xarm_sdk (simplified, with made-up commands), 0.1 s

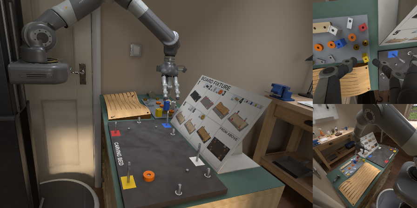R 655 -51 139, -1 -5 -100, -17 -98 5, 43, tips 0 -35 176, 30 124 157, 0 32 178, -30 122 159. Base. Camera 257 -969 407, 34 89 -32, 94 -32 9
arm.set_servo_cartesian([655.0, -50.6, 138.9, 177.1, 0.1, -9.7])
arm.set_gripper_position(241)
arm.move_thumb(0.0, -34.7, 176.1)
arm.move_index(30.3, 124.4, 157.2)
arm.move_middle(0.0, 31.9, 178.1)
arm.move_ring(-30.3, 122.3, 159.1)
base.move(0.0, 0.0, 0.0)

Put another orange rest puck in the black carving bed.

arm.set_servo_cartesian([667.4, 11.5, 138.6, 178.2, 0.3, -15.9])
arm.set_gripper_position(242)
arm.move_thumb(0.0, -35.0, 176.2)
arm.move_index(30.3, 124.0, 158.1)
arm.move_middle(0.0, 31.2, 178.3)
arm.move_ring(-30.3, 125.7, 156.3)
